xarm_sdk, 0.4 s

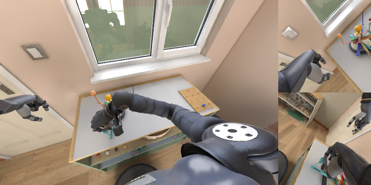R 359 36 172, 1 2 -100, 28 96 2, 0, tips 17 41 105, 20 50 106, 7 44 69, -10 40 61, -21 40 55. L 500 252 270, 2 -1 -100, -94 33 -2, 20, tips 15 -22 125, 15 -72 126, 6 -43 74, -10 -40 66, -21 -39 60. Base. Head -26 46. Camera 122 -35 625, 63 -30 -72, -43 -90 0
right.set_servo_cartesian([358.8, 35.8, 171.9, 178.8, 0.1, 163.9])
right.set_gripper_position(0)
right.move_thumb(17.4, 40.5, 105.0)
right.move_index(19.7, 50.1, 106.3)
right.move_middle(6.8, 44.0, 69.0)
right.move_ring(-9.6, 40.2, 61.3)
right.move_little(-20.9, 39.8, 55.1)
left.set_servo_cartesian([500.2, 252.3, 269.6, -178.7, -0.1, -109.5])
left.set_gripper_position(178)
left.move_thumb(14.7, -22.4, 124.7)
left.move_index(15.2, -71.8, 126.1)
left.move_middle(5.9, -43.2, 73.6)
left.move_ring(-9.7, -40.3, 65.7)
left.move_little(-21.1, -39.0, 59.5)
base.move(0.0, 0.0, 0.0)
head.move(-25.7, 45.9)

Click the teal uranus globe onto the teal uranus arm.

right.set_servo_cartesian([368.3, 32.5, 192.7, 179.0, 0.0, 163.9])
right.set_gripper_position(39)
right.move_thumb(17.3, 31.6, 106.4)
right.move_index(17.5, 62.2, 107.5)
right.move_middle(5.8, 43.0, 72.8)
right.move_ring(-9.6, 40.2, 63.3)
right.move_little(-21.1, 39.5, 58.3)
left.set_servo_cartesian([501.0, 252.1, 269.8, -178.7, -0.2, -109.5])
left.set_gripper_position(179)
left.move_thumb(14.8, -21.7, 124.7)
left.move_index(15.0, -72.0, 126.0)
left.move_middle(5.8, -43.4, 73.9)
left.move_ring(-9.7, -40.3, 65.4)
left.move_little(-20.8, -38.9, 59.5)
head.move(-25.9, 45.9)
